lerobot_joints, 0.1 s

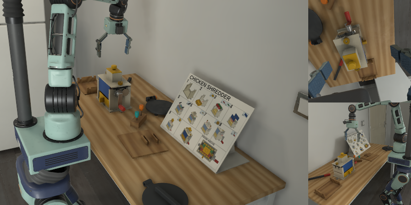R joints -68 15 -34 90 18 72 120, 386 344 318, 0 18 -98, -100 0 0, 134. Torso joints 380. Base. Camera -274 -1111 827, 48 76 -43, 86 -50 7
{"j1.pos": -67.7, "j2.pos": 14.8, "j3.pos": -34.5, "j4.pos": 90.2, "j5.pos": 17.6, "j6.pos": 72.1, "j7.pos": 119.7, "grip.pos": 97, "t1.pos": 379.5, "forward.pos": 0.0, "left.pos": 0.0, "turn_left.pos": 0.0}

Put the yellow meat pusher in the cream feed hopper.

{"j1.pos": -68.6, "j2.pos": 10.2, "j3.pos": -34.9, "j4.pos": 94.2, "j5.pos": 14.8, "j6.pos": 72.4, "j7.pos": 120.4, "grip.pos": 100, "t1.pos": 379.5, "forward.pos": 0.0, "left.pos": 0.0, "turn_left.pos": 0.0}
